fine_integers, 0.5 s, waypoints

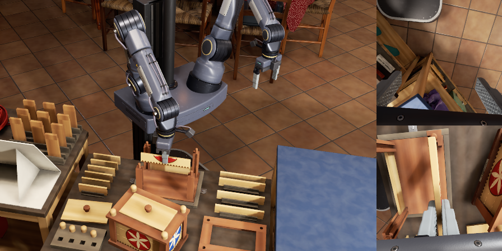R 403 -344 204, -1 1 -100, 66 -75 -1, 7. L 333 240 282, 0 0 -100, 0 100 0, 110. Base. Camera 1396 -1118 1350, -59 52 -62, 63 77 4
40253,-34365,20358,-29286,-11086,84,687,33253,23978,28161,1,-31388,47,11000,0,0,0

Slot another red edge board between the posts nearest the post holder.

40107,-34299,16703,-29331,-11116,-91,0,33211,23979,28174,1,-31400,46,11000,0,1,1
